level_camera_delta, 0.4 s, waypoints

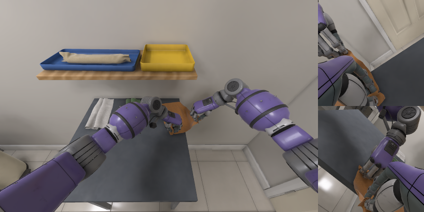R 199 483 396, 0 99 13, -100 0 0, 0, tips 16 43 123, 21 56 126, 4 54 124, -13 51 122. L 72 547 369, 0 100 5, -100 0 -9, 6, tips 16 -39 122, 21 -58 124, 4 -61 125, -13 -59 122. Base. Head 0 45. Camera 560, 0 70 71, 100 0 0

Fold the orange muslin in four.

R500500500t501509497i499491497m500498499r500500500 L503501500500500500494t501492497i500503499m500504499r500502500 B500500500
